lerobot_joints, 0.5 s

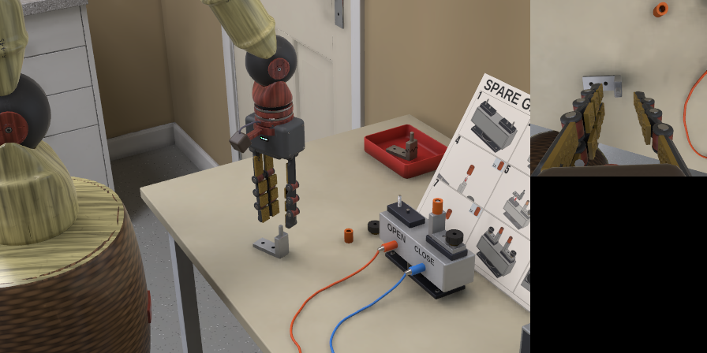R joints -11 1 41 110 0 27 -30, 438 82 92, 0 0 -100, 66 -75 0, 38. Torso joints 245. Base. Camera 308 -1229 871, 7 88 -47, 99 -11 -5
{"j1.pos": -11.3, "j2.pos": 0.9, "j3.pos": 41.2, "j4.pos": 110.3, "j5.pos": -0.1, "j6.pos": 27.5, "j7.pos": -30.2, "grip.pos": 29, "t1.pos": 245.2, "forward.pos": 0.0, "left.pos": 0.0, "turn_left.pos": 0.0}

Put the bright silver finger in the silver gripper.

{"j1.pos": -11.6, "j2.pos": 6.1, "j3.pos": 44.6, "j4.pos": 107.7, "j5.pos": -0.2, "j6.pos": 21.5, "j7.pos": -29.9, "grip.pos": 29, "t1.pos": 245.1, "forward.pos": 0.1, "left.pos": 0.2, "turn_left.pos": 0.0}
